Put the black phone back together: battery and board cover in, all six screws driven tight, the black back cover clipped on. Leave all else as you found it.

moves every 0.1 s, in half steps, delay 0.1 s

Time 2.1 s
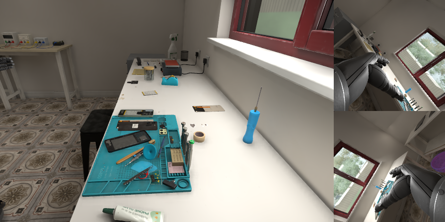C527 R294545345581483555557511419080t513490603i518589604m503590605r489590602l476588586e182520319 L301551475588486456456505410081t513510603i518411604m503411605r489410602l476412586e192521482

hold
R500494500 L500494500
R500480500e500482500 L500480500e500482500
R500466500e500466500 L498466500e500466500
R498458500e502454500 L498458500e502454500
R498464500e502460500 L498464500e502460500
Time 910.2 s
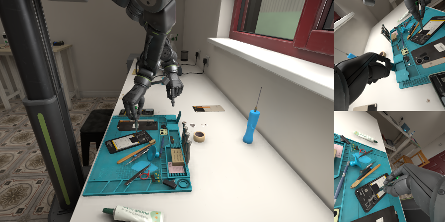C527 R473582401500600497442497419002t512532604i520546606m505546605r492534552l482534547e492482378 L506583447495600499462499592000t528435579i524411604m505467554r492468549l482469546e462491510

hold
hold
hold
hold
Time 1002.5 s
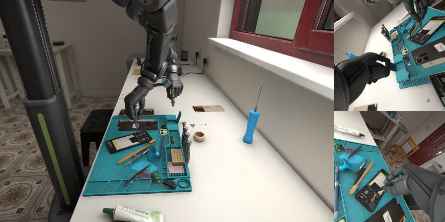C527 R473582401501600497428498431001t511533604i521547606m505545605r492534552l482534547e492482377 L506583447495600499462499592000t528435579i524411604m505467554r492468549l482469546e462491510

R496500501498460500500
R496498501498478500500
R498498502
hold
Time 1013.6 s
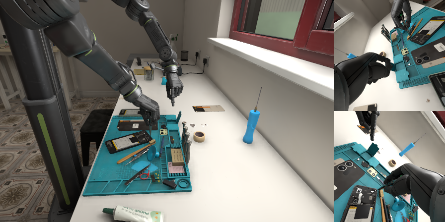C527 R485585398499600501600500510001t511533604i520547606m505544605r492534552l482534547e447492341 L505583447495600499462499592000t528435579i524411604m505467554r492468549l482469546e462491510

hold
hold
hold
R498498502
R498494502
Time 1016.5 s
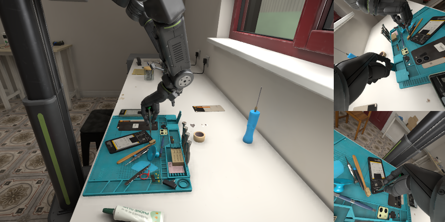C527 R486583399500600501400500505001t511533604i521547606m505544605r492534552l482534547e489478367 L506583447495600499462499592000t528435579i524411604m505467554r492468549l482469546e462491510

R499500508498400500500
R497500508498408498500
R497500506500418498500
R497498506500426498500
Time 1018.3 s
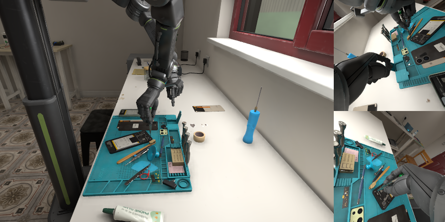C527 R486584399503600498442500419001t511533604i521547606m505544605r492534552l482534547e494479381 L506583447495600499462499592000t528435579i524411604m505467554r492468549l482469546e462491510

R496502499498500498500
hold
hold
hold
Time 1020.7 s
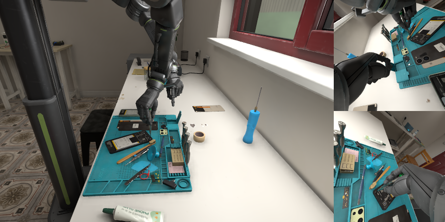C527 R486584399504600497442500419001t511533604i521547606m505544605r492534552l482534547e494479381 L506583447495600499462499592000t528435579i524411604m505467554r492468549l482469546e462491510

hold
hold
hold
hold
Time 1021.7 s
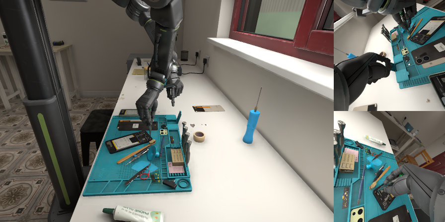C527 R485585399504600497442500419001t511533604i521547606m505544605r492534552l482534547e494480381 L506583447495600499462499592000t528435579i524411604m505467554r492468549l482469546e462491510

hold
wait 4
R498496500
R498494500
hold
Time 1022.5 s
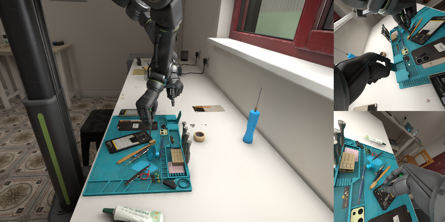C527 R486585399504600497442500419001t511533604i521547606m505544605r492534552l482534547e494480381 L506583447495600499462499592000t528435579i524411604m505467554r492468549l482469546e462491510

R498494502
hold
hold
hold
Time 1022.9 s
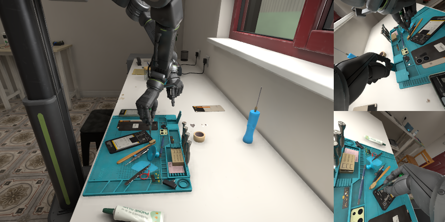C527 R486584399504600497442500419001t511533604i521547606m505544605r492534552l482534547e494479381 L506583447495600499462499592000t528435579i524411604m505467554r492468549l482469546e462491510

hold
hold
hold
hold
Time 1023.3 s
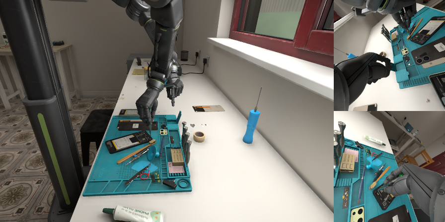C527 R486584399504600497442500419001t511533604i521547606m505544605r492534552l482534547e494479381 L506583447495600499462499592000t528435579i524411604m505467554r492468549l482469546e462491510

hold
hold
R498502502
R498506500
hold
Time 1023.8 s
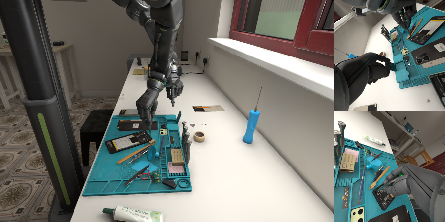C527 R486584399504600497442500419001t511533604i521547606m505544605r492534552l482534547e494480381 L506583447495600499462499592000t528435579i524411604m505467554r492468549l482469546e462491510

hold
R498500502
hold
hold
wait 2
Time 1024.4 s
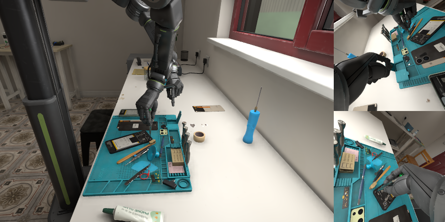C527 R486585399504600497442500419001t511533604i521547606m505544604r492534552l482534547e494480381 L505583447495600499462499592000t528435579i524411604m505467554r492468549l482469546e462491510

hold
R498502502
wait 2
R498502500500508500500
R498504500500516500500
R498504500500530500500
R498502502500544498500
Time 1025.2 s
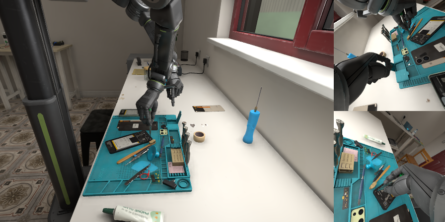C527 R486585399504600497438500422000t511533604i520547606m505544604r492534552l482534547e494480381 L505583447495600499462499592000t528435579i524411604m505467554r492468549l482469546e462491510

R498502500500560498500
R498502502500572500500
R500502500500584500500
R500500500500592500500
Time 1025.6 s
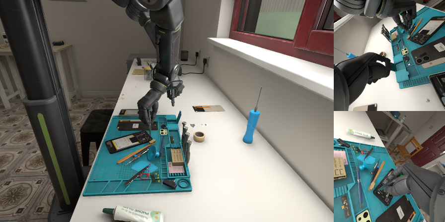C527 R485585399503600496416500445000t511533604i520547606m505544604r492534552l482534547e492481376 L505583447495600499462499592000t528435579i524411604m505467554r492468549l482469546e462491510

R500500500500596500500
R502500500500596500500
R500502500500594500500
R500502500500594500500
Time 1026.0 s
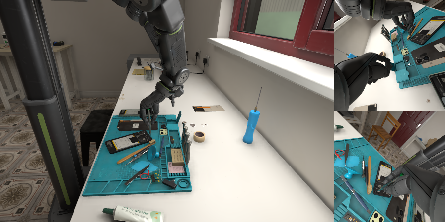C527 R486585399501600495400500494001t511533604i520547606m505545605r492534552l482534547e488482368 L505583447495600499462499592000t528435579i524411604m505467554r492468549l482469546e462491510

R500502500500590498500e471498451
R500500498500590498500
R500500498500586500500
R500500498500586500500
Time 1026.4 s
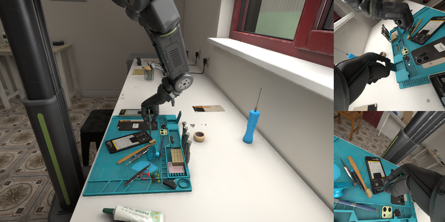C527 R486585399498600495409501542001t511533604i520547606m505545605r492534552l482534547e483481360 L505583447495600499462499592000t528435579i524411604m505467554r492468549l482469546e462491510

R498500498500584500500
R498500498500582498500
R498500498500578498500
R498500498500576500500
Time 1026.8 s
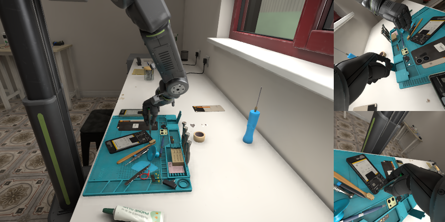C527 R486585399496600496437501578001t511533604i520547606m505545605r492534552l482534547e477480353 L505583447495600499462499592000t528435579i524411604m505467554r492468549l482469546e462491510

R498502498502574500500
R498500498502572500500
R498500498500568498500
R498500498500564500500
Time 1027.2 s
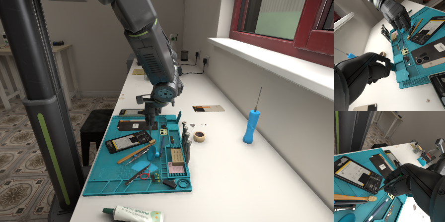C527 R486585399495600498473500596001t511533604i520547606m505545605r492534552l482534547e471479347 L505583447495600499462499592000t528435579i524411604m505467554r492468549l482469546e462491510

R498502500500560500500
R498502500500558500500
R496500499500556500500
R496500497498554500500
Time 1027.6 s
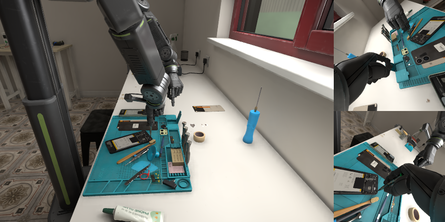C527 R486585399494600500506500600001t511533604i520547606m505545605r492534552l482534547e467479343 L505583447495600499462499592000t528435579i524411604m505467554r492468549l482469546e462491510

R496500499500550500500
R496500499500548498500
R496502499500548498500
R496502499498548500500
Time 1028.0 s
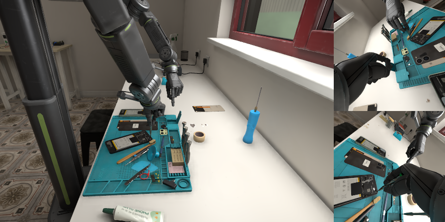C527 R486585399495600502533500594001t511533604i520547606m505545605r492534552l482534547e462480340 L505583447495600499462499592000t528435579i524411604m505467554r492468549l482469546e462491510

R498500500498548500500
R498500500500550500500
R498500498500554500500
R496500497500560500500
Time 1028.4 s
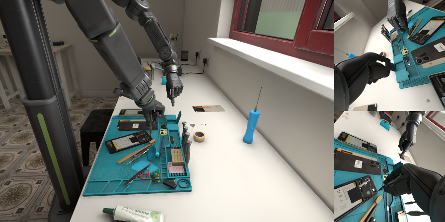C527 R486585399495600503557501582001t511533604i520547606m505545605r492534552l482534547e456482339 L505583447495600499462499592000t528435579i524411604m505467554r492468549l482469546e462491510

R496500499500568500500
R496500499500576498500
R496500499498580498500
R496500499498578498500
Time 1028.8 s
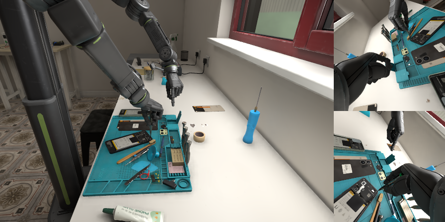C527 R486585399496600504583501556001t511533604i520547606m505545605r492534552l482534547e450485338 L505583447495600499462499592000t528435579i524411604m505467554r492468549l482469546e462491510

R496500499498572500500
R494500501500562500500
R496502499500550500500
R496500501500536500500e494518511
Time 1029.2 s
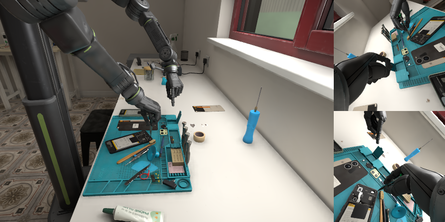C527 R486585398498600505598501520001t511533604i520547606m505545605r492534552l482534547e446490340 L505583447495600499462499592000t528435579i524411604m505467554r492468549l482469546e462491510

R496500501500522500500
hold
hold
hold
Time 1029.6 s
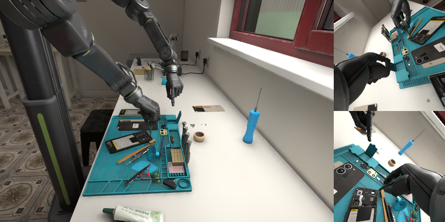C527 R486585398499600506600501508001t511533604i520547606m505545605r492534552l482534547e446491340 L505583447495600499462499592000t528435579i524411604m505467554r492468549l482469546e462491510

hold
R498498500
R498494500
R498488502
R498484502498498500500
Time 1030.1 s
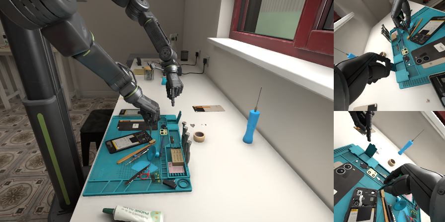C527 R486585398499600506600501508001t511533604i521547606m505545605r492534552l482534547e446491340 L505583447495600499462499592000t528435579i524411604m505467554r492468549l482469546e462491510

R498486502498482500500
R498490502500464500500
R498496500500448500500
R498498500500438500500
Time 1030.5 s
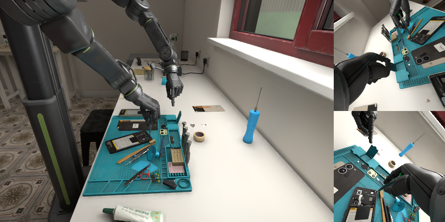C527 R485583398498600505598501519001t511533604i521547606m505545605r492534552l482534547e447488338 L505583447495600499462499592000t528435579i524411604m505467554r492468549l482469546e462491510

R500498500500430500500
R498498502500424500500
R500498502502414500500
R498498502502406500500
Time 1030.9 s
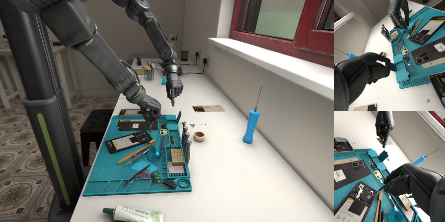C527 R486583398497600503584501555001t511533604i521547606m505545605r492534552l482534547e451483337 L505583446495600499462499592000t528435579i524411604m505467554r492468549l482469546e462491510

R500498502502394500500
R500498502502386498500
R502496502500376498500e610466548
R502496498500368500500
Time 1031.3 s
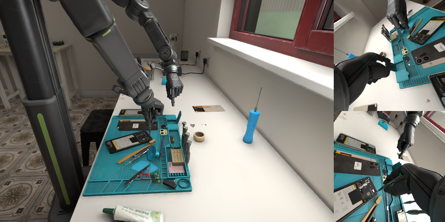C527 R485584399495600502539500592001t511533604i521547606m505545605r492534552l482534547e464478341 L505583447495600499462499592000t528435579i524411604m505467554r492468549l482469546e462491510

R501498496498360502500
R501498494496356501500
R500498498496352499500
R500498498496352499500
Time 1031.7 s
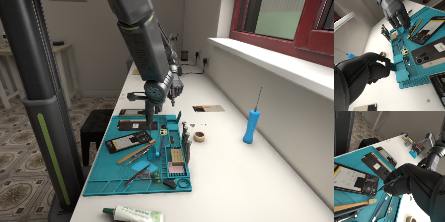C527 R485583399496600499464499593001t511533604i521547606m505544605r492534552l482534547e478476351 L506583447495600499462499592000t528435579i524411604m505467554r492468549l482469546e462491510

R500498502496354499500
R500500502496358499500e555514588
R499498504498364500500e540518577
R499500504498370500500
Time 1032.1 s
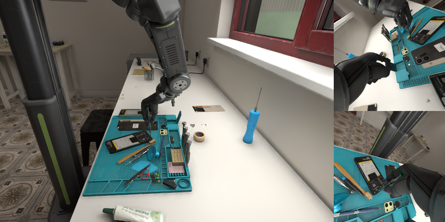C527 R486583399499600496408500539001t511533604i521547606m505544605r492534552l482534547e487478364 L506583447495600499462499592000t528435579i524411604m505467554r492468549l482469546e462491510

R497498504498380500500e525516563
R497500504498388500500e516518551
R497500504498400500500
R497500504498408498500
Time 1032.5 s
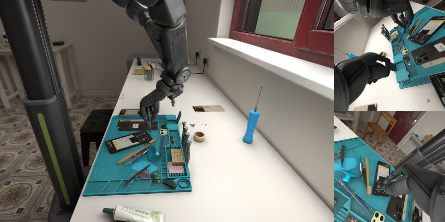C527 R486583399501600496403500474001t511533604i521547606m505544605r492534552l482534547e490480372 L506583447495600499462499592000t528435579i524411604m505467554r492468549l482469546e462491510

R497498506500418498500
R495498503500426500500
R495498503500434500500
R496498501498442500500
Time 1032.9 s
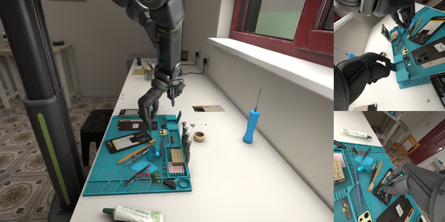C527 R486583399503600497425501434001t511533604i521547606m505544605r492534552l482534547e493480377 L506583447495600499462499592000t528435579i524411604m505467554r492468549l482469546e462491510

R498500502500458500500
hold
R498498502
hold
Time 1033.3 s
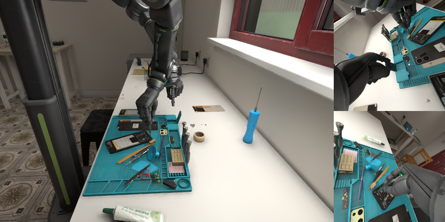C527 R486584399504600498441500419001t511533604i521547606m505544605r492534552l482534547e494480379 L506583447495600499462499592000t528435579i524411604m505467554r492468549l482469546e462491510

hold
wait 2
R498500502496500497500
R498502502494500497500
R498504502494500497500
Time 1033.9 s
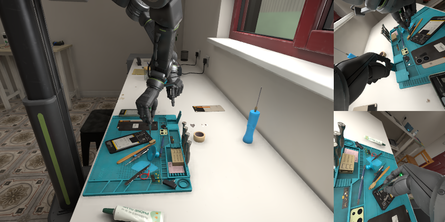C527 R486584399504600497442500419001t511533604i521547606m505544605r492534552l482534547e494480380 L506583447495600499462499592000t528435579i524411604m505467554r492468549l482469546e462491510

R498504502494500497500
hold
hold
R496500499
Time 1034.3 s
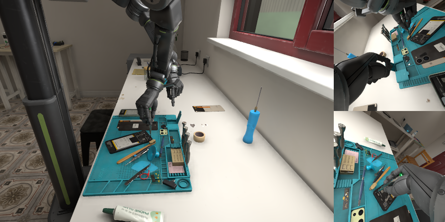C527 R486584399506600494442499419001t511533604i521547606m505544605r492534552l482534547e494481381 L506583447495600499462499592000t528435579i524411604m505467554r492468549l482469546e462491510

hold
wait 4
R498500502
R498504502
R498506502
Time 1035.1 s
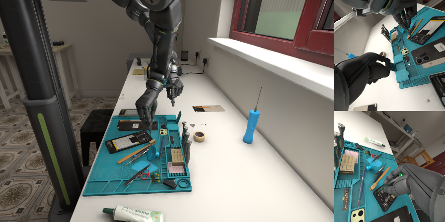C527 R485585399506600494442499419001t511533604i521547606m505544605r492534552l482534547e494481382 L506583447495600499462499592000t528435579i524411604m505467554r492468549l482469546e462491510

hold
hold
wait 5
R498498502
R498494502
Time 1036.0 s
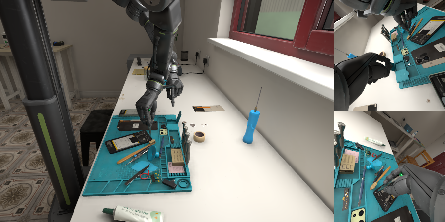C527 R485585399506600494442499419001t511533604i521547606m505544605r492534552l482534547e493481382 L505583447495600499462499592000t528435579i524411604m505467554r492468549l482469546e462491510

hold
R498494502
hold
hold
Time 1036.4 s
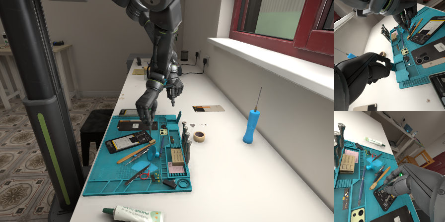C527 R485585399506600494442499419001t511533604i521547606m505544605r492534552l482534547e494481382 L506583447495600499462499592000t528435579i524411604m505467554r492468549l482469546e462491510

hold
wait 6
R498502502
R498504502
R498504502
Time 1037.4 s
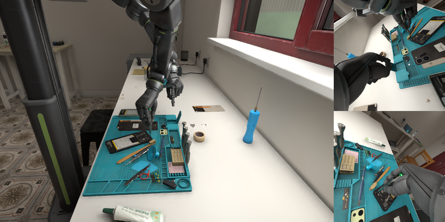C527 R485585399506600494442499419001t511533604i521547606m505544605r492534552l482534547e493481382 L506583447495600499462499592000t528435579i524411604m505467554r492468549l482469546e462491510

hold
hold
R498500500
hold
hold
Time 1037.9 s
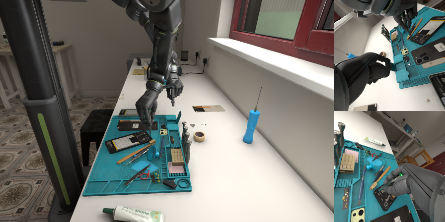C527 R485585399506600494442499419001t511533604i521547606m505544605r492534552l482534547e493482382 L505583447495600499462499592000t528435579i524411604m505467554r492468549l482469546e462491510

hold
R498500502
R498502502
R498502502502500502500
R500502502503500505500
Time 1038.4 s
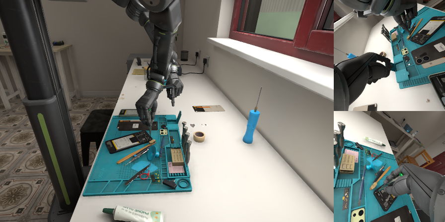C527 R485585399505600494442498419001t511533604i521547606m505544604r492534552l482534547e493482382 L505583447495600499462499592000t528435579i524411604m505467554r492468549l482469546e462491510

R500502500505500505500
R502502500507500505500
R502500500507500505500
R502500500507500505500
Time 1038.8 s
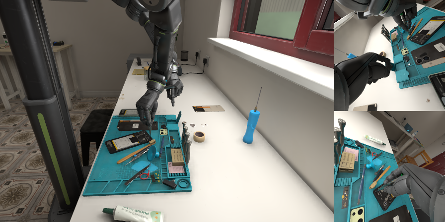C527 R486586399502600498442499419000t511533604i520547606m505544604r492534552l482534547e493481381 L505583447495600499462499592000t528435579i524411604m505467554r492468549l482469546e462491510

hold
hold
hold
hold
hold
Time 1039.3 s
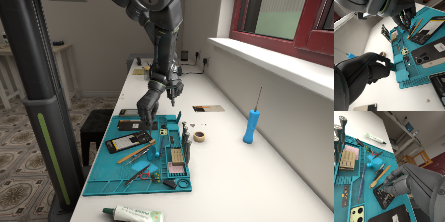C527 R486586399501600500442500419001t511533604i520547606m505544604r492534552l482534547e493481380 L505583447495600499462499592000t528435579i524411604m505467554r492468549l482469546e462491510

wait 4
R498502502
R498502502500502500500
R498502502500508500500
R498502500500516500500
R500502500500530500500
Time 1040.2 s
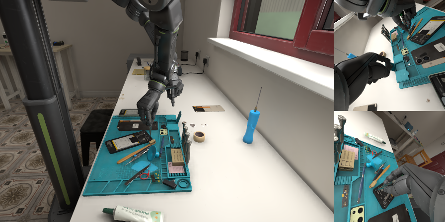C527 R486586399501600500439500421000t511533604i520547606m505544604r492534552l482534547e493481379 L505583447495600499462499592000t528435579i524411604m505467554r492468549l482469546e462491510

R500502500500544500500
R500500500500560500500
R500500498500574500500e488502472
R500500498500584500500
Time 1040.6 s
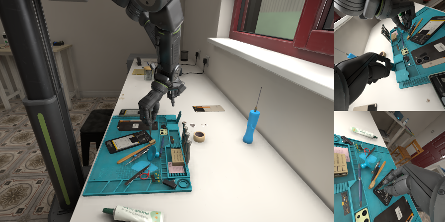C527 R486586399500600499419500441000t511533604i520547606m505544604r492534552l482534547e491482376 L505583447495600499462499592000t528435579i524411604m505467554r492468549l482469546e462491510

R500500498500592500500
R500500498500596500500
R500502498500596500500
R500500498500594500500
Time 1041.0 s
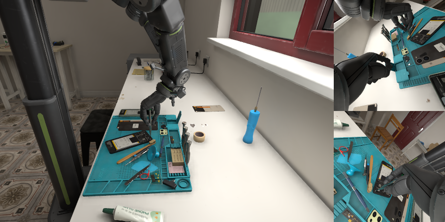C527 R486586399500600499401500488000t511533604i520547606m505544604r492534552l482534547e488482369 L506583447495600499462499592000t528435579i524411604m505467554r492468549l482469546e462491510

R498500498500592500500
R498500498500590500500
R498500498500588500500
R499500496500586498500
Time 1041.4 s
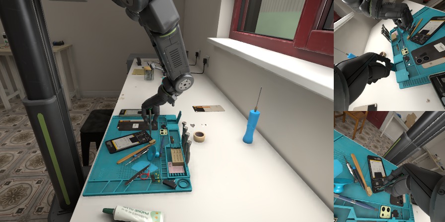C527 R486586399499600499407500537000t511533604i520547606m505544604r492534552l482534547e483482361 L505583447495600499462499592000t528435579i524411604m505467554r492468549l482469546e462491510

R500500498500584498500
R499500496500582498500
R498500498502580500500
R498500498502578500500
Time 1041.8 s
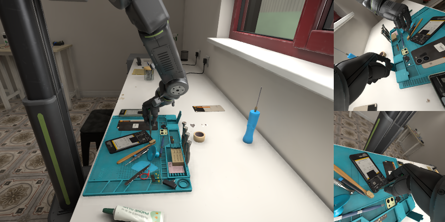C527 R487586398500600499433500574000t511533604i520547606m505544604r492534552l482534547e477481353 L505583447495600499462499592000t528435579i524411604m505467554r492468549l482469546e462491510

R496500497500576500500
R496502497500572500500
R496500497500570500500
R496500499500566500500
